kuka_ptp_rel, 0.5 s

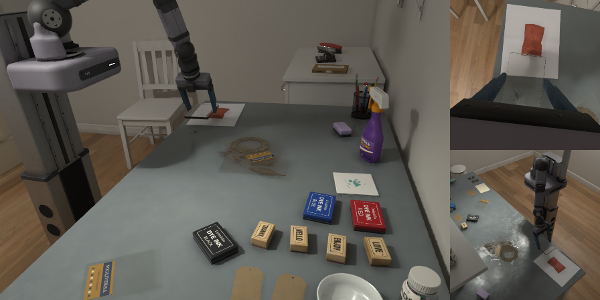R joints -49 56 107 91 14 50, 316 394 82, 0 38 -93, 100 1 0, 103. Torso joints 913. Camera 801 -756 530, -29 84 -46, 95 30 -6

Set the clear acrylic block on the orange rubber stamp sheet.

PTP_REL {A1 -7.70, A2 9.25, A3 -25.53, A4 -48.83, A5 4.28, A6 58.13}
GRIP(87.6)
